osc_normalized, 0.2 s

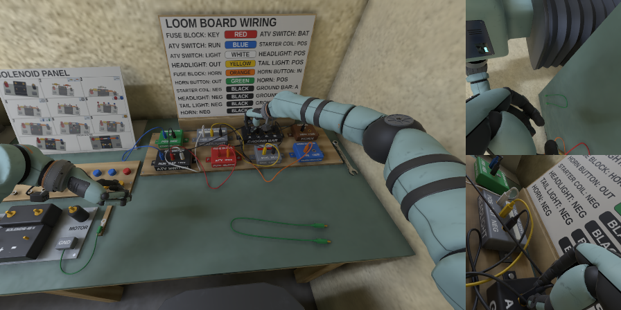R 683 -124 67, 11 10 -99, 76 64 14, 1, tips 10 28 104, 13 47 105, 5 36 55. L 383 226 145, 47 -53 -70, 70 71 -7, 13, tips 15 -21 91, 15 -57 91, 5 -37 62. Base. Head -5 43. Camera 123 -6 546, 66 -6 -75, -9 -100 1

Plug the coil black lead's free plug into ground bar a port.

[0.000, 0.000, 0.000, 0.000, 0.000, 0.000, 0.68, 0.002, -0.049, 0.008, -0.008, 0.051, 0.006, 0.000, -0.009, 0.011, -0.003, 0.000, 0.001, 0.000, 0.000, 0.000, 0.67, 0.000, 0.000, 0.000, 0.000, 0.000, 0.000, 0.000, 0.000, 0.000, 0.000, 0.000, 0.000, 0.000, 0.000]
